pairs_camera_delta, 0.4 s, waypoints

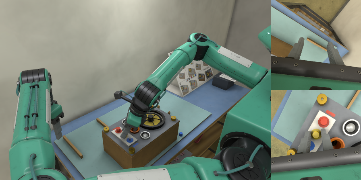R -44 170 808, -42 76 50, 11 -51 85, 25. L -296 151 709, 0 86 52, -92 -20 33, 56. Base. Camera 716, 0 -86 -51

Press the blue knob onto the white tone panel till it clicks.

R: position x=+0 y=-9 z=-5 rotation rx=+0.1 ry=-0.2 rz=+0.5 grip=+5 | L: position x=+0 y=+0 z=+0 rotation rx=+0.1 ry=+0.0 rz=+0.0 | base forward=+0 left=+0 turn_left=+0.0
